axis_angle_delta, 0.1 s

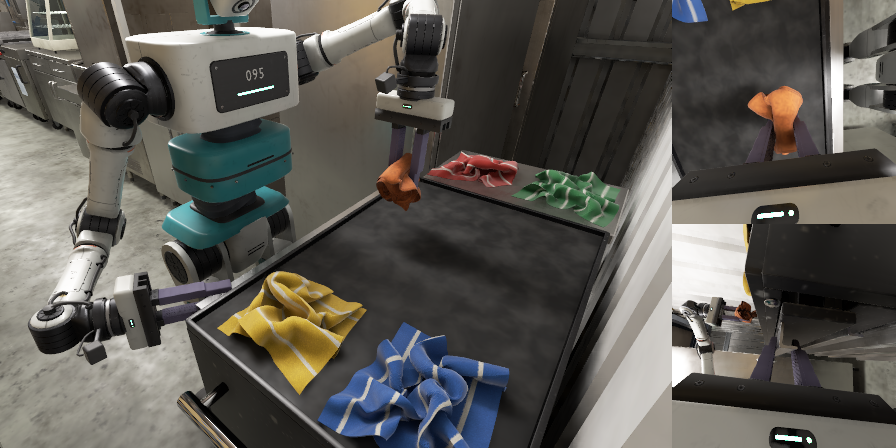R 310 -262 915, 50 86 -6, -4 -5 -100, 27. L 481 59 1066, 0 -5 -100, -100 0 0, 29. Base. Camera 780 -538 1382, -52 67 -53, 79 61 0

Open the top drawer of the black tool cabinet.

right position: -2.0 0.1 0.3; rotation: -1.00 0.00 0.00 1.0; gripper: 0.0
left position: -0.1 0.1 0.1; rotation: -0.51 -0.84 -0.17 0.1; gripper: 2.8
